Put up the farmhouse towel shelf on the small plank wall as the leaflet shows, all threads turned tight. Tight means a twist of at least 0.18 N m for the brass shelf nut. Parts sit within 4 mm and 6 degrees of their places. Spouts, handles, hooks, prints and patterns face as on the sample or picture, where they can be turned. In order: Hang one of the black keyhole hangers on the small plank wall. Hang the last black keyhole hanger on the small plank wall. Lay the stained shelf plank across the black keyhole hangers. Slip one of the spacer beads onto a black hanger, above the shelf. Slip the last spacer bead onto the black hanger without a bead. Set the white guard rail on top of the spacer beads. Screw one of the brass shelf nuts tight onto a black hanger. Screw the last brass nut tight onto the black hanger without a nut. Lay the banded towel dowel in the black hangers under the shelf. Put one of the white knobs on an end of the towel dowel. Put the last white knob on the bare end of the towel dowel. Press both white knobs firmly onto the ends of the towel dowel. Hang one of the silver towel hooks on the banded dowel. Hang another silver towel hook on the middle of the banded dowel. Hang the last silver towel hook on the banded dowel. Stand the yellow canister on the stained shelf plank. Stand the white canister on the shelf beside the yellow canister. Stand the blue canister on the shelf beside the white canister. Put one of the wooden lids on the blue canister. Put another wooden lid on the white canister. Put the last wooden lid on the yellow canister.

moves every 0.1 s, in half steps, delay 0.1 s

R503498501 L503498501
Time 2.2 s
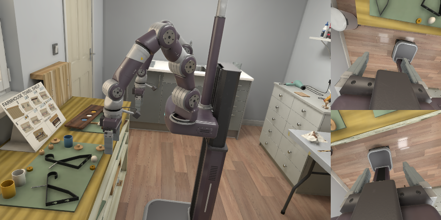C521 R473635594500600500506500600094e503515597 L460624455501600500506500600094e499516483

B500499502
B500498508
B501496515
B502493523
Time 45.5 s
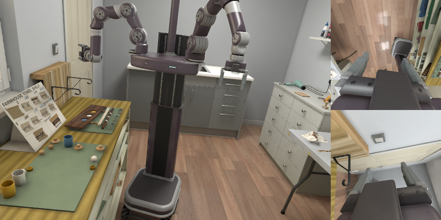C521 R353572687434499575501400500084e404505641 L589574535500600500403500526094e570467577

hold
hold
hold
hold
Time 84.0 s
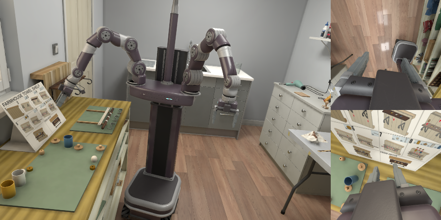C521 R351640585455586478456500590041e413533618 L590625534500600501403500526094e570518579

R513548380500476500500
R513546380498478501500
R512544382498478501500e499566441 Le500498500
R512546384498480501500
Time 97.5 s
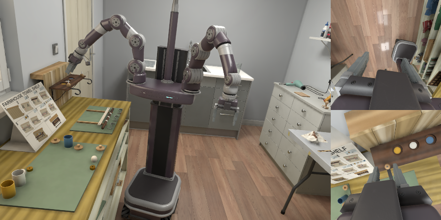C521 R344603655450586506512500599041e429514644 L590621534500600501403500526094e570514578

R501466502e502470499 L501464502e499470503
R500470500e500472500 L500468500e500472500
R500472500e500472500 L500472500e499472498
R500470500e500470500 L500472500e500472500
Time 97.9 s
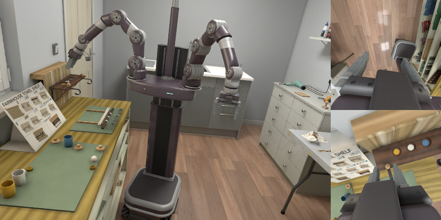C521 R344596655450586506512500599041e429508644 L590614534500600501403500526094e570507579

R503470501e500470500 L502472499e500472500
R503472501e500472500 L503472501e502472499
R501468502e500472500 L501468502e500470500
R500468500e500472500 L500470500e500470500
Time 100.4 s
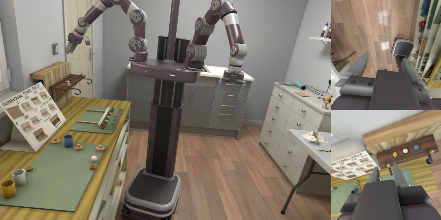C521 R345572655451587506515501599041e428479644 L590587534500600501403500526094e570479578

R553582495484530489500
R561594494482534489500
R566600495481538487500
R566600495483540487500
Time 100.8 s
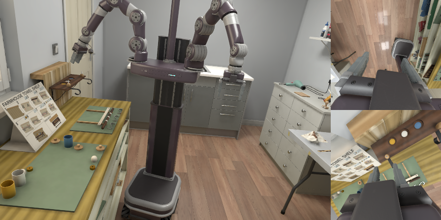C521 R356589654459591505537511592041e424484645 L590587534500600501403500526094e570479578

R564598496483540487500
R564598496485538486500e442544511 Le500500500
R566598495487540487500e436552511
R564600496487540487500e445562512
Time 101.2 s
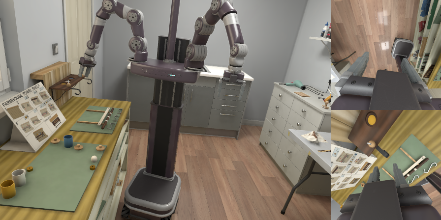C521 R370612653470595504564517575041e414493647 L590587534500600501403500526094e570479578

R566600495487540487500
R566598495489542487500
R564596496491542486500
R566596497491542486500
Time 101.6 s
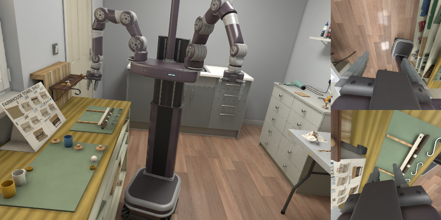C521 R384634652481598503586515550041e403509649 L589587534500600501403500526094e570479578

R566596495491542486500
R562594496494540487500
R558584496496538489500
R547568495497532491500
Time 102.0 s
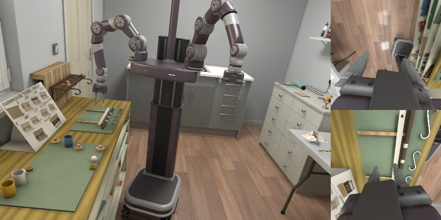C521 R398656651493600501598506519041e398530651 L589587534500600501403500526094e570479578

R535546497497522492500
R523528499499512496500
R511512501499506498500
R503502501500502500500
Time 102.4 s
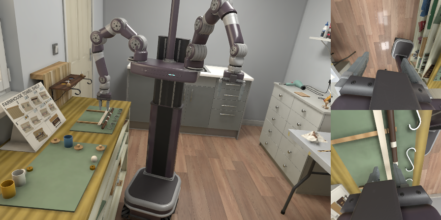C521 R406668650499600500600501501041e397542652 L589587534500600501403500526094e570479578

hold
hold
R499510498500500500483
R501522497
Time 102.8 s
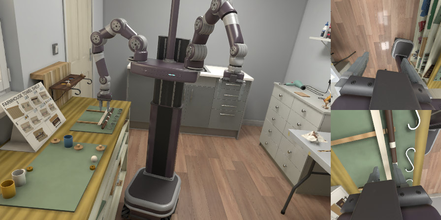C521 R406669650499600500600501500041e397543652 L590587534500600501403500526094e570479578

R501534497
R499540498
R500534500
R502522499498498501500
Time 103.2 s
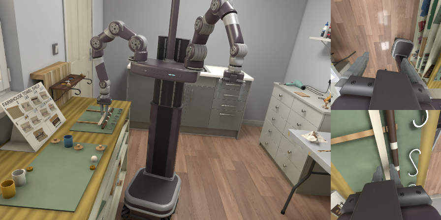C521 R406677650499600500600501500024e397550651 L589587534500600501403500526094e570479578

R502512499
R500506500
hold
hold
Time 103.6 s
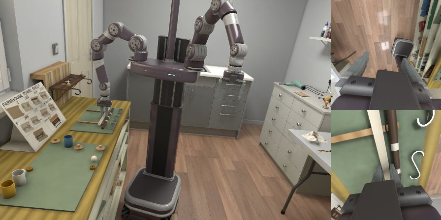C521 R406680650499600500600501501024e397554652 L590587534500600501403500526094e570479578

hold
R501500502500500500477
hold
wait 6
R500494500
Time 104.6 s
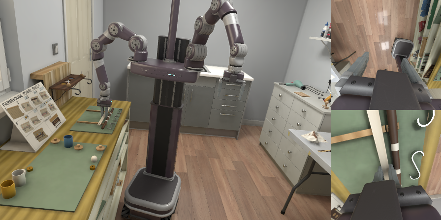C521 R406680650499600500600501501018e397554652 L589587534500600501403500526094e570479578

R500484500
R499470503
R494452506
R482438516502502499500
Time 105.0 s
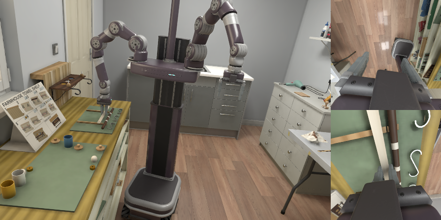C521 R405675650499600500600501501018e397550652 L589587534500600501403500526094e570479578

R463430529502506499500
R446428541500506500500
R435428551499504498500
R430428555499504498500e496432531 Le500502500
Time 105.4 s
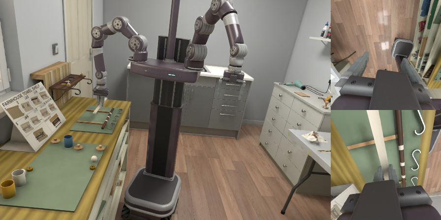C521 R396660657499600500600501497018e397535656 L590587534500600501403500526094e570479578

R427426554e487434532 Le500504500
R427428554500502500500e484438528 Le500504500
R426426556e494444525 Le500502500
R426426556
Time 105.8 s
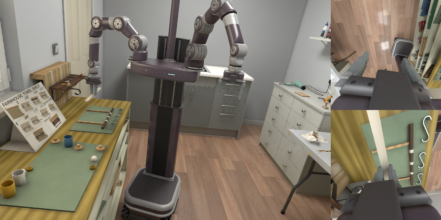C521 R381644669499600500600501496018e395520663 L589587534500600501403500526094e570479578

R428426556500498500500
R429426553502496499500
R429426553
R428430551500496500500
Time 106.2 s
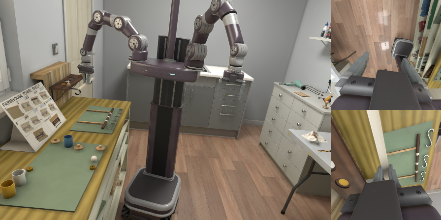C521 R364627680500600500600500497018e397511667 L589587534500600501403500526094e570479578

R428434551
R432448542500498500500
R437472527501498502500
R451494512501498502500
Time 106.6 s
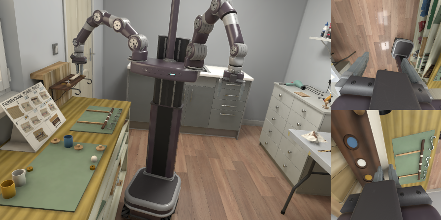C521 R349615690500600500600500499018e396510669 L589587534500600501403500526094e570479578

R467504502
R483504499
hold
R502498499
